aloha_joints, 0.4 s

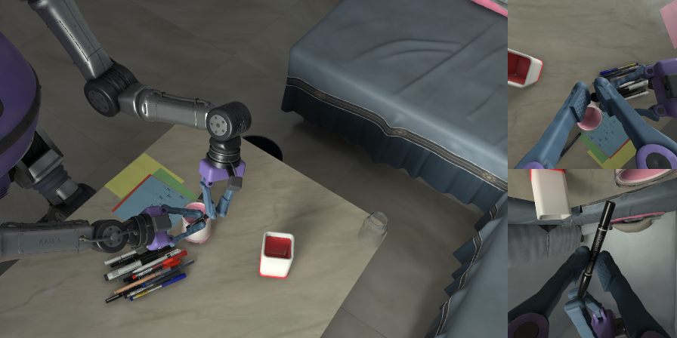R joints 45 -5 -84 47 -4 6 74, 544 199 185, 44 84 -33, -77 54 35, 9. L joints 32 1 4 78 22 -100 159, 586 213 250, 18 -38 -91, -42 -86 28, 7. Torso joints 161. Camera 945 -284 1194, -30 53 -79, 81 58 8
[0.561, 0.022, 0.071, 1.359, 0.391, -1.744, 2.769, 0.07, 0.792, -0.083, -1.472, 0.815, -0.075, 0.099, 1.292, 0.09, 0.161]

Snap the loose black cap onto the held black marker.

[0.526, 0.016, 0.070, 1.370, 0.385, -1.723, 2.761, 0.00, 0.791, -0.082, -1.469, 0.817, -0.075, 0.098, 1.291, 0.00, 0.161]
